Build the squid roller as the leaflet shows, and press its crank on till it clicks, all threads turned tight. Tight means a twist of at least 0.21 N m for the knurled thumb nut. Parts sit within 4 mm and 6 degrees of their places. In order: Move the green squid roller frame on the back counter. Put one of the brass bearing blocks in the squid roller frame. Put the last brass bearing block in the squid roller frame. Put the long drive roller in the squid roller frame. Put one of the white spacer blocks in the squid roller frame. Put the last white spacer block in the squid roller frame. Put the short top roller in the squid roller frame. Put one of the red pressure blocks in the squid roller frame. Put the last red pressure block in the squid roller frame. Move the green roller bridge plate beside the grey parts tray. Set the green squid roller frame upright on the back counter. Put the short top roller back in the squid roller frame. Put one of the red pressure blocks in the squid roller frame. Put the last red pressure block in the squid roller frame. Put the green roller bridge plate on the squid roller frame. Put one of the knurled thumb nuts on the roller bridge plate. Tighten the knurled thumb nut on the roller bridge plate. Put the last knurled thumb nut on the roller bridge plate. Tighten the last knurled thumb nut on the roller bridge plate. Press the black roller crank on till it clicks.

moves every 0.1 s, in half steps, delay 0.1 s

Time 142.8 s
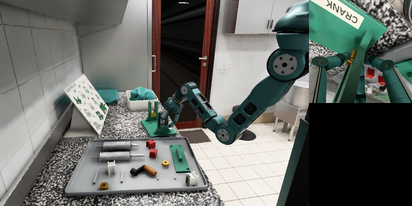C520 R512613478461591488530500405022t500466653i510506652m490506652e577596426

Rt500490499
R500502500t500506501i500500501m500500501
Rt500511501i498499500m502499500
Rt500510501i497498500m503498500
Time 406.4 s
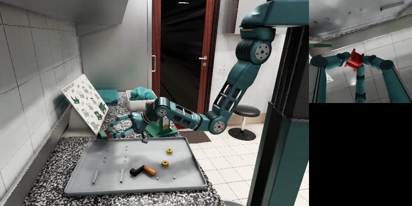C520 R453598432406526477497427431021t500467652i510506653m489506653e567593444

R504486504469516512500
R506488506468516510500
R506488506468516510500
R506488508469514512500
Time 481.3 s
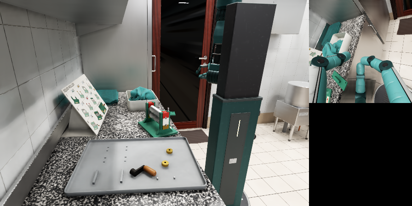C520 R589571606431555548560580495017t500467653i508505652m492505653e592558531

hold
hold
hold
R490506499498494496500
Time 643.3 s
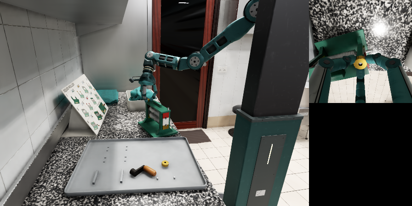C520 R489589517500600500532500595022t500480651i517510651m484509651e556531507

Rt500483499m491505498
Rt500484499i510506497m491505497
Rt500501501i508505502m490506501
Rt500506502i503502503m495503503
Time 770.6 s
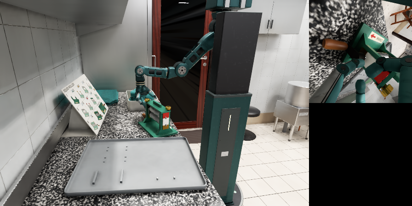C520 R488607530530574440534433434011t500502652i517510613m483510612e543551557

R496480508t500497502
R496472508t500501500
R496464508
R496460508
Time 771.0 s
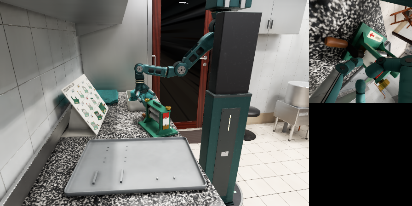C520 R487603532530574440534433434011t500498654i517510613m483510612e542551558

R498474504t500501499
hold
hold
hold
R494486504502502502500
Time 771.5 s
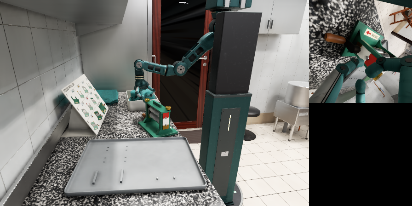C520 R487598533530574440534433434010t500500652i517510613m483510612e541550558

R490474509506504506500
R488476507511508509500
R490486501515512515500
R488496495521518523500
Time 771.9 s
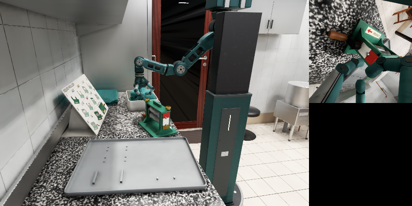C520 R485594534525578443534438430010t500500652i517510613m483510612e542550558

R488500493524522529500
R489496491524526537500
R491490490522528545500
R496478492519530549500
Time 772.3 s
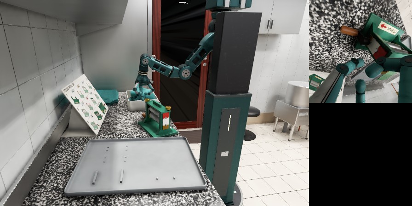C520 R481593533498589455533458415010t500500652i517510613m483510612e550557553

R500464496517530549500
R506450502513526549500
R512442505507524550500
R516440507504520546500
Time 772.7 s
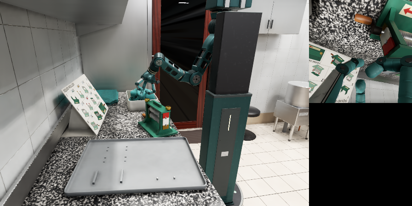C520 R480586533457586471524480405010t500500652i517510613m483510612e565565550

R516444509502516538500
R516452509500512530500
R514458507499510526500
R512464505499508522500
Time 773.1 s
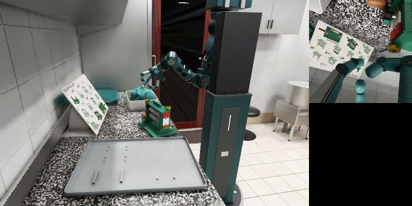C520 R483573535430569480516488402010t500500652i517510613m483510612e576569551

R512470505499506516500
R508482504498504508500
hold
hold
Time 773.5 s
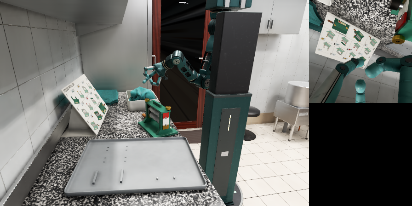C520 R485566536422560483513489401010t500500652i517510613m483510612e580570551

hold
hold
hold
B495500500
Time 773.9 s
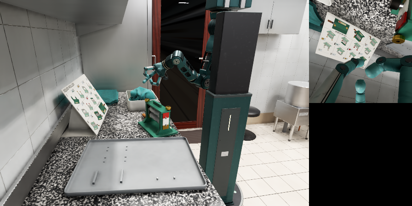C520 R485566536422560483513489401010t500500652i517510613m483510612e580570551

B486500501
B475500502
R502500492502500502500 B465500502
R501500490 B457500503
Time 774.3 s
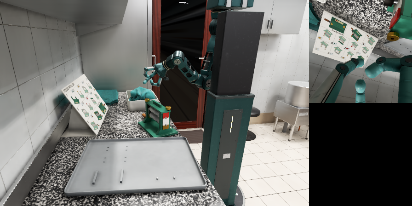C520 R486566530422560483513488402010t500500652i517510613m483510612e581570546

B449500503
B443500504
B438500504
B435500505
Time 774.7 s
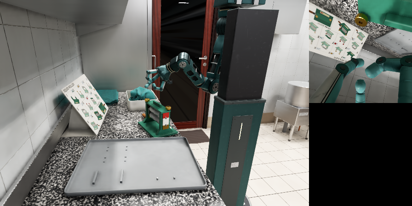C520 R490566505421559482514489402010t500500652i517510613m483510612e584570524

B432500505
B432500505
B434500504
B436500504
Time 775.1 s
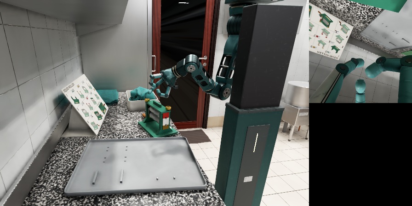C520 R494566478422559482515489402010t500500652i517510613m483510612e589570496

B440500504
B447500504
B454500503
B462500502
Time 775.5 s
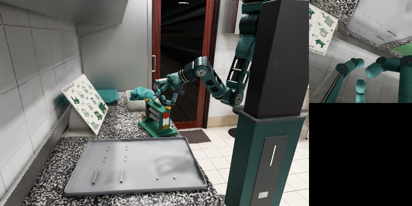C520 R499566448422559481516490402010t500500652i517510613m483510612e593570470

B470500502
B480500502
B490500501
hold
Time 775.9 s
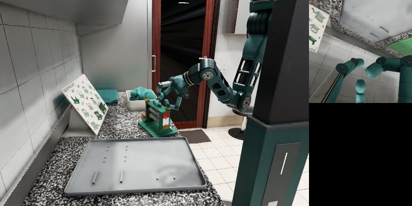C520 R502566436422559480517490402010t500500652i517510613m483510612e596570456

hold
hold
hold
hold
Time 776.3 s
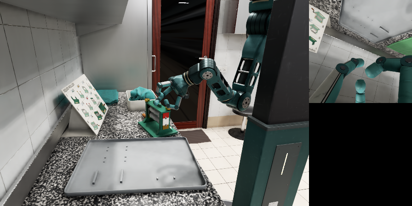C520 R501567437422559480517489402010t500500652i517510613m483510612e596570455

R508512494496500496500
R516526491492502494500
R522536491490502493500
R526540491487502491500
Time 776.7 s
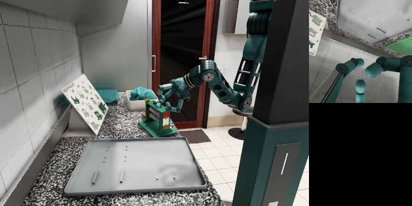C520 R504570435423561479516485402010t500500652i517510613m483510612e597571456

R533546488485504487500
R539554486483504485500
R549564485481506481500
R560572489479510477500
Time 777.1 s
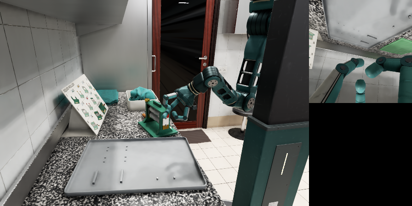C520 R511581432429565473511472404010t500500652i517510613m483510612e603572459

R570578490477512475500
R578580494477514473500
R580574500480516471500
R574564502485516473500
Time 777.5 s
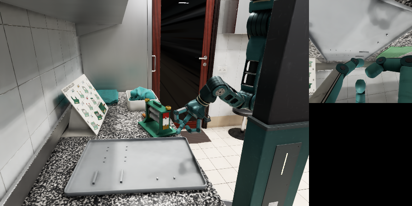C520 R527598430439573468494456410010t500500652i517510613m483510612e613573464

R564554505489514477500
R556546507493512480500
R548536507493510482500
R542530506495508484500
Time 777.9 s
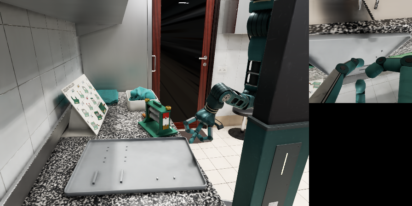C520 R541610431448579468478452415010t500500652i517510613m483510612e620573469

R536524506497508488500
R530518506497506490500
R518510503498504494500
hold
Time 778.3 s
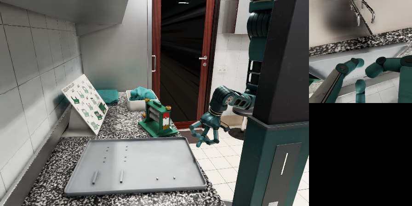C520 R549615433453583469469452418010t500500652i517510613m483510612e624572472

hold
R498500500
R498504500
R498518500
R500534502
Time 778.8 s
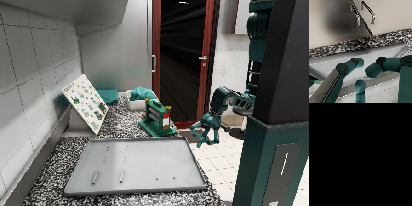C520 R549615433453583469469452418010t500500652i517510613m483510612e624572472

R500540504500498498500
R498538502
R496530500
R492520498
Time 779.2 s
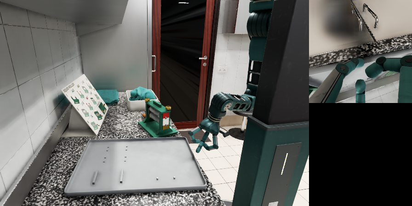C520 R549623433454583468469452418010t500500652i517510613m483510612e625572472

R484510499
R478504497
R476500495
R476500497
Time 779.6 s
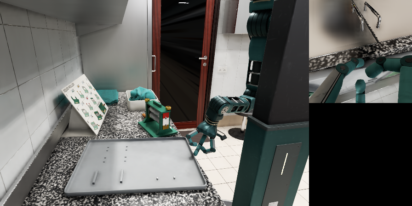C520 R545626433454583468469452418010t500500652i517510613m483510612e623572471

R472498495
R472500495
R472500495
R472500495
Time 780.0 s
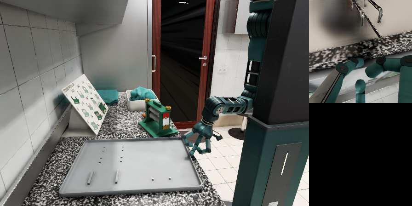C520 R540626432454583468469452418010t500500653i517510613m483510612e619573468

R472498495
R474500495
R474500495
R474500495
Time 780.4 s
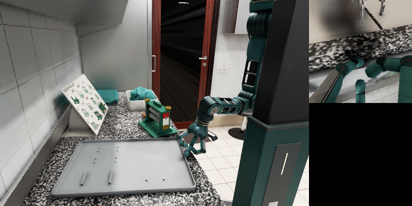C520 R534626431454583468469452418010t500499653i517510613m483510612e614573465

R472498495
R472500495
R472500495
R476500495
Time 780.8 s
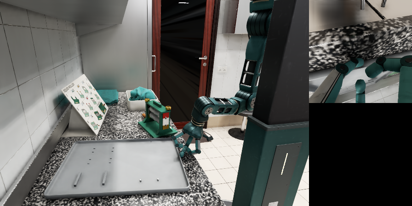C520 R529626430454583468469452418010t500499653i517510613m483510612e609573463

R484498497t500501500
hold
hold
R500500500
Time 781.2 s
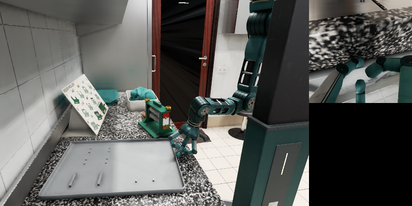C520 R525626429454583468469452418010t500500653i517510613m483510612e606572461

R500498500t500501499
R506484502
R510468501500500502500
R510454499500502506500t500499500
R506442500501502510500
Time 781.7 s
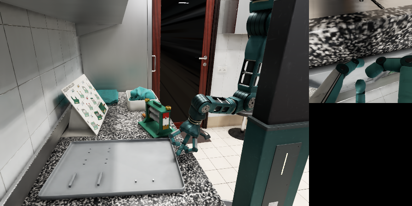C520 R526622430453583469469452418010t500501652i517510613m483510612e607572462

R502430498499504516500
R496420498497506520500
R496422498497506522500
R496430498497506522500
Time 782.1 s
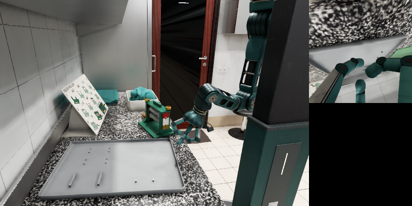C520 R526609429445578469472448419010t500500652i517510613m483510612e609573463

R498442498495506520500
R500450500495506518500
R500456502497506516500
R500464502497504512500
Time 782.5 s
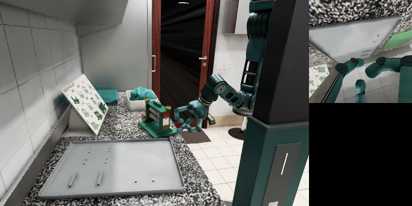C520 R525593429431566471477442422010t500500652i517510613m483510612e612573464

R500480500
hold
R500500500500500502500
R500500500
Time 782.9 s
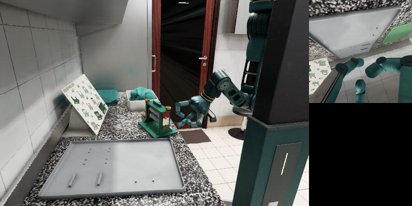C520 R525588429427562471479439423010t500500652i517510613m483510612e613573464

hold
Rt500499501m500500501
Rt500488505i504502511m497502512
Rt500463509i518510532m482510532
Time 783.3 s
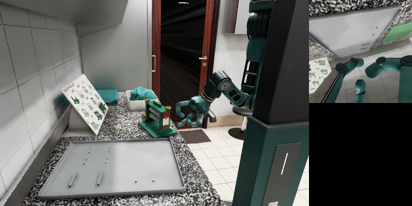C520 R525588429427561471479439423010t500499653i517510613m483510613e613573465

Rt500441506i541524539m459524539
Rt500436498i550529528m450529527
Rt500456494i536521510m464521510
hold
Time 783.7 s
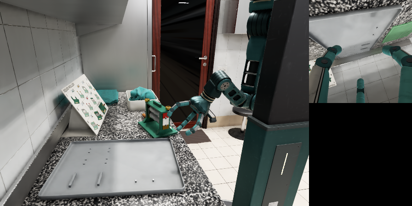C520 R525588429427561471479439423120t500435659i561535655m440535654e613573465

Rt500487495i508504498m492504498
hold
hold
hold
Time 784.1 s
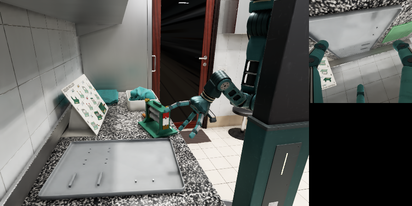C520 R525588429427561471479439423148t500417653i572542653m428542653e613573465

hold
hold
hold
hold
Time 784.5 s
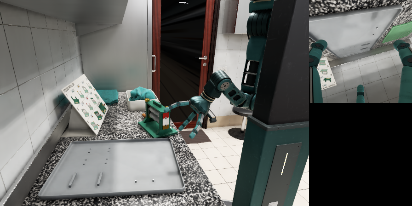C520 R525588429427561471479439423148t500416652i573542652m427542652e613573465

hold
hold
hold
hold
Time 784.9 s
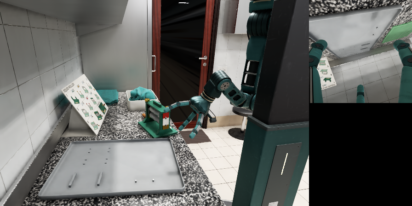C520 R525588429427561471479439423148t500416652i573542652m427542652e613573465

done
